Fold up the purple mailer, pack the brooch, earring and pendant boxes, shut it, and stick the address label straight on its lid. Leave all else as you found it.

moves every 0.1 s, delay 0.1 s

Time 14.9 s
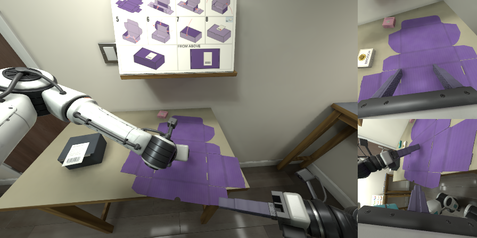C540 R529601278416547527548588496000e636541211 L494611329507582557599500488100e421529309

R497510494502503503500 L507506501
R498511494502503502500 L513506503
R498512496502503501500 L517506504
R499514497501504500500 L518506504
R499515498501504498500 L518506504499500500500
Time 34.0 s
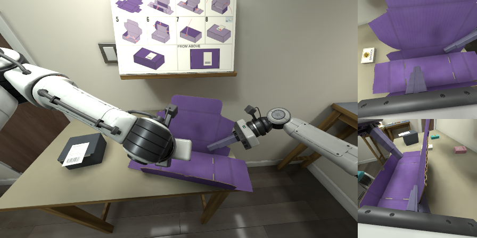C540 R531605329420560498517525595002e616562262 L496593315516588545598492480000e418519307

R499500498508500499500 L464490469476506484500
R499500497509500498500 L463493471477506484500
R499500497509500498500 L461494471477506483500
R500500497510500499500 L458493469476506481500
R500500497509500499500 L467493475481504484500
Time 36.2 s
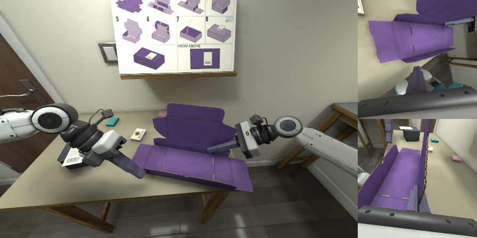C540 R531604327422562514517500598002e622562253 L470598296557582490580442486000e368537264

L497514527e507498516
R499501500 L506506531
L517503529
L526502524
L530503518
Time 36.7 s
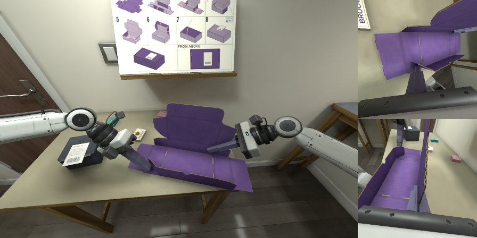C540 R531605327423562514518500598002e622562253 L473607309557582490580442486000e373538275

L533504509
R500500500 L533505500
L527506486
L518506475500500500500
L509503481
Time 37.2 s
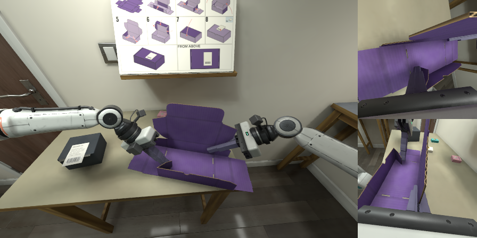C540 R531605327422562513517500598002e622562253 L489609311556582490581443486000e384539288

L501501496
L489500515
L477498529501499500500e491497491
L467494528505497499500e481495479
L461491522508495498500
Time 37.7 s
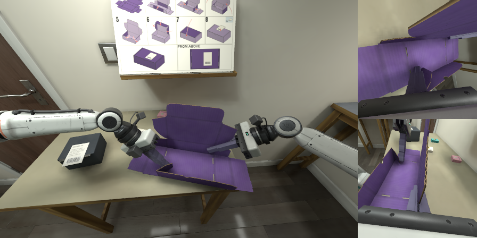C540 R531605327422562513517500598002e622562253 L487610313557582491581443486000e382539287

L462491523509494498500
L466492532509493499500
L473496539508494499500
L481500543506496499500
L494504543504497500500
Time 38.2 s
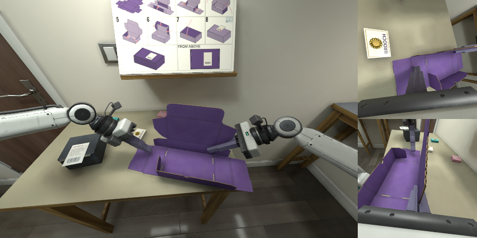C540 R531605327422562514517500598002e622562254 L468606329559580510580442485000e373538273

L506507539e517499526
L520506524
L528504505
L520503486501499500500
L508502475502499499500
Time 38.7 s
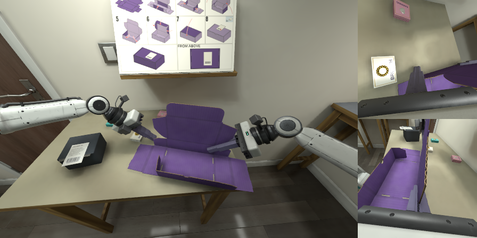C540 R531604327422562514517500598002e622562253 L473608344559580514581443486000e380539284

L505500471503498499500
L510500469503497500500
L517500470504497499500
L522500474505497499500
L527501480504497499500
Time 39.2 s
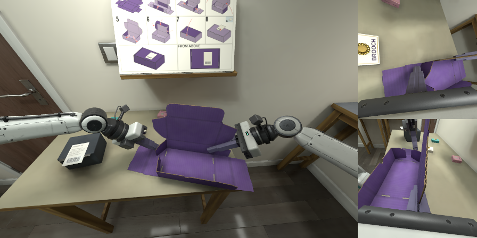C540 R531604327422562513517500599002e622562254 L479608329559578521581443486000e376539278

L531500489504497499500
L531500504503498499500
L527500516502499499500e521501524
L516500514
L504497505
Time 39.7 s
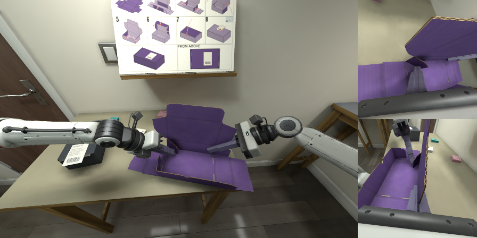C540 R531605327422562514517500598002e622562253 L494609327559576529581443485000e384541288

L495485500499500502500
L491471499499501505500
L490465498499502506500
L491468496498502506500
L494481497
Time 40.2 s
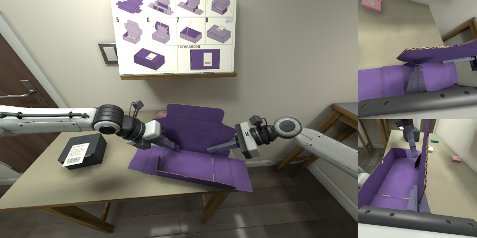C540 R531605327422561514518500598002e622562253 L493599327555579527584447485000e384535288

L498494499499501502500
hold
L501500500500500500500
hold
hold
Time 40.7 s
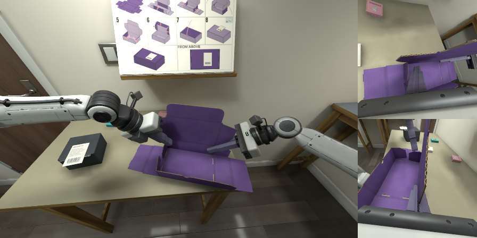C540 R531605327422562514517500598002e622562253 L491594327552582525585450485000e384532288

hold
hold
R500498500501500501500 L471497497493503511540
R501497500501500503500 L442493493486506522540e496480493
R501495500501500504500 L432491491484507526540e500478496
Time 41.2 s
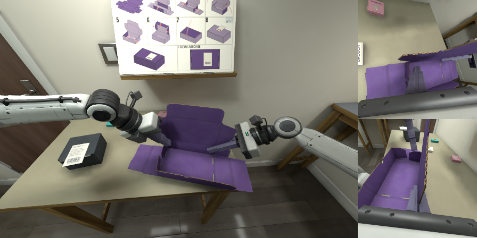C540 R531605327422561514517500598002e622562253 L486593326547586521588455485000e384531288

R502495500501500503500 L431494493486506527540
R501495500501500503500 L432504500491504525539
R501496500501500504500 L435514506496502523500
L446523509500501519500
L460530508502500514500
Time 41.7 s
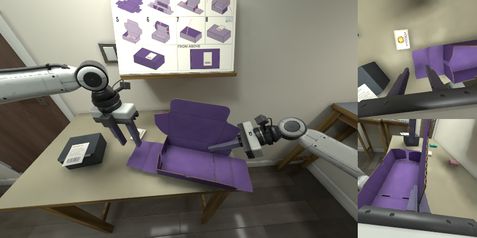C540 R532602327418556515517500598002e623563251 L451593325506600500598494482053e383525286

L478534505501500508500e499508501
L493533502e501507503
L505520500500500499500e503504504
L513503498500500496500
L517485497499500491500
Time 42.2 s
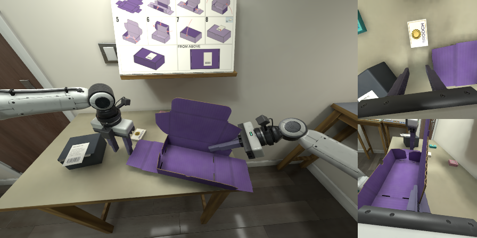C540 R532602327418555515518500598002e623563251 L441609327494600501598506482053e383529286

R500500500500500500500 L518475496498500486500
R497500500500500500500 L519481497497500481500
R496502500500500499500 L519493497496500479500
R495503500499500498500 L519500497496500478500
R496503500499499498500 L520501496496500478500
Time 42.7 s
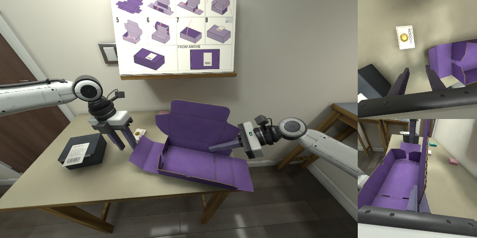C540 R532603327420558515518500598002e623563252 L450602325521598496596479482053e378530281

R497504499500499498500 L521500496496500478500
R498505500500500498500 L523500496496500478500
L524500495495500476500
L524501495495500475500
L522505496496500476500
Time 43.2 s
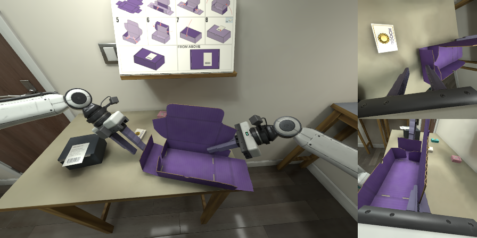C540 R531605327422562513517500599002e622562254 L462602323559580489578440485053e373537274

L522507497497499480500
L522501496498499489500e504505506
L522494494
L518492489499499500500
L511495483498497501500
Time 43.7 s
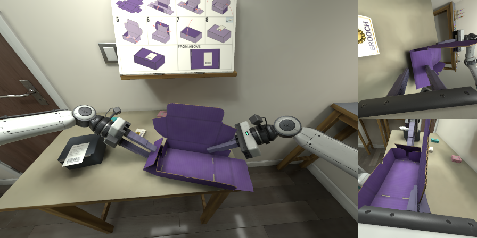C540 R531605327422562513517501599002e622562254 L474602321579559486558419490053e374542275

L508496481498496501500
L508496479498495501500
L509497475497492500500
L510498471495488498500
L510499476494484499500
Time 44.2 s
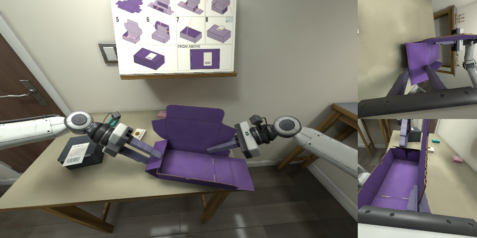C540 R531605327422561512516501599002e622563254 L479600310580560492560420498054e370540269

L509499486495481501500
L507499495494480503500
L505499501493480504497
L504499506493481505500
L503500508492483506500
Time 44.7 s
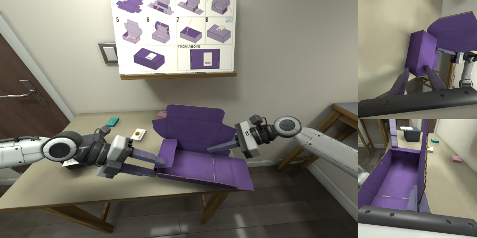C540 R531605327422562513517500599002e622562254 L483599304577563513558423527054e367539261

L502503508492488507500
L501507506494494506500e508496519
L501509504497498504500e506496514
L500510501499502502500
L499508500
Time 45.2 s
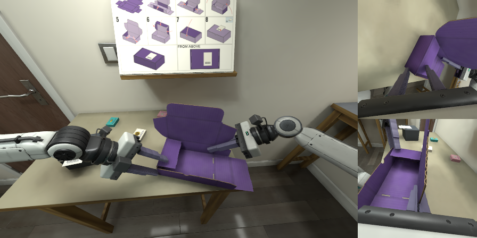C540 R531605328423562514518500598002e622562253 L484601306566573518560434545051e370537269

L499505500499501500500
hold
hold
hold
hold
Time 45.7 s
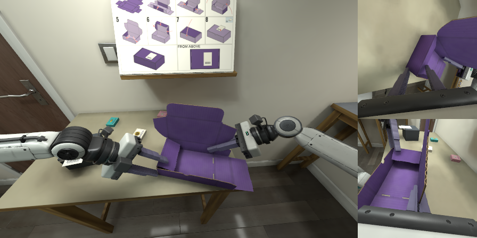C540 R531605328423562514518500598002e622562254 L484602306567573517561434544051e370537269

hold
hold
hold
hold
hold
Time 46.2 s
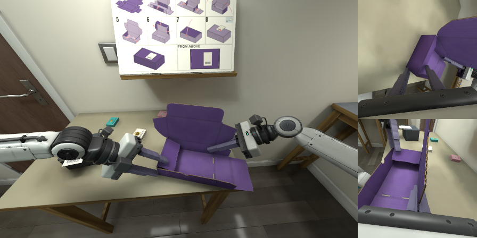C540 R531605328423562514518500598002e622562254 L484602306567573517561434544051e370538269

hold
hold
hold
L500503501500502501503
L499506503501511506500
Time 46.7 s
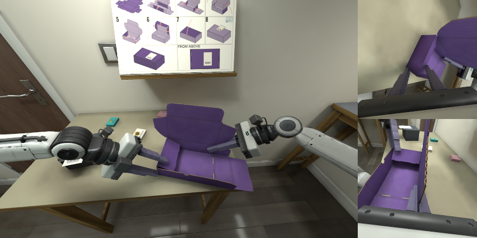C540 R531605328423562514518500598002e622562254 L484602306567573517561434544051e370538269

L499508505503521510500
L499508508505524514500
R499500499 L499507511507522517503
L499505514509518520500
L498504516511514522500e536479536
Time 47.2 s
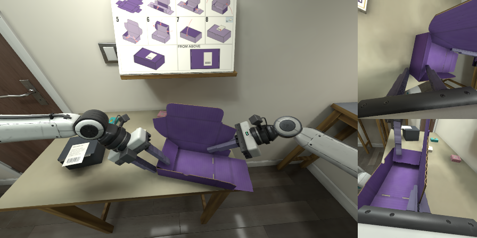C540 R531605327423562514518500598002e622562254 L484605309554584502583446515054e378534282

Re501498500 L499504517513511523500
L499504517515510523500
L499503516515508524500
L500501515514507522500
L500500510509504513500
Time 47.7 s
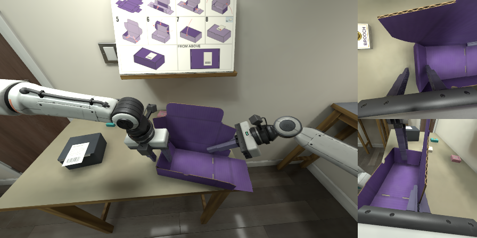C540 R531605327423562514518500598002e622561254 L483607318515597516598487486054e401523300

hold
L499501501501500501500
hold
hold
hold
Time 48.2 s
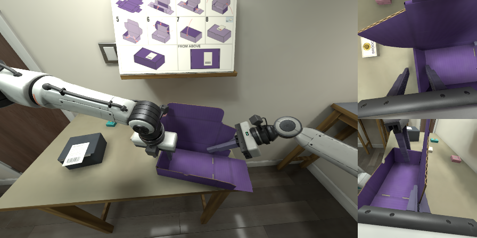C540 R531605327423562514518500598002e622561254 L483607320504597524598500482054e409520303

hold
L500501499
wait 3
L500501500500500500460
L500501501500500500460
L500500501500500500460
hold
hold
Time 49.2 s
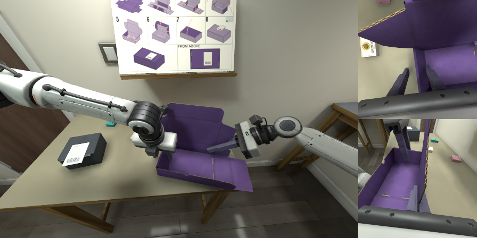C540 R531605327423562514518500598002e622561254 L483607320504597524598500482054e408521303

L500500500500500500460
hold
hold
hold
L498501500
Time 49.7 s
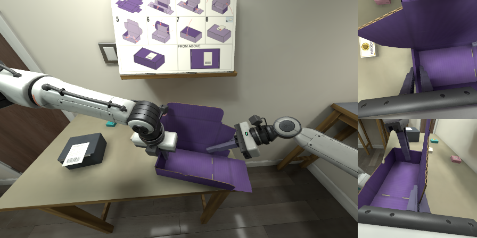C540 R530605327422561514518500598002e622561254 L484607320506597524598499482015e408521303

hold
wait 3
L500500501
hold
hold
hold
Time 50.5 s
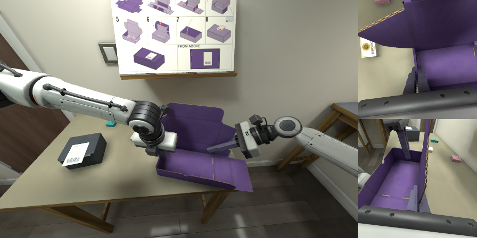C540 R531605327422562514518500598002e622561254 L484607320504597524598500482006e409521303

R500500500501500500534
hold
hold
hold
L500499500
hold
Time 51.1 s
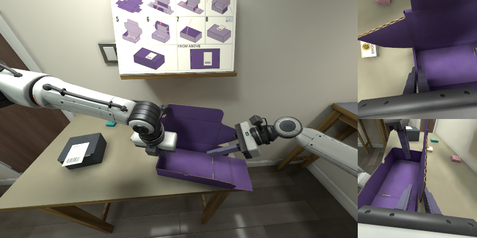C540 R531605327423562514518500598036e622561253 L483607320504597524598500482006e409521303

R501494500 L500502500
R503482500 L500508500
R505474502 L500512500
R506473506 L500517500
R506476511499500500500 L500519499
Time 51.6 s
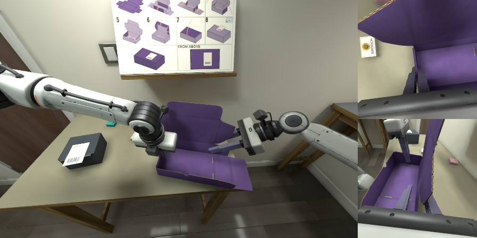C540 R532598328423562515518499598036e623559254 L484608321504597524598500482006e409521304

R506479516 L500519499
R507480520
R508481521
R514485514 L500512499
R525488501e508492491 L499504499
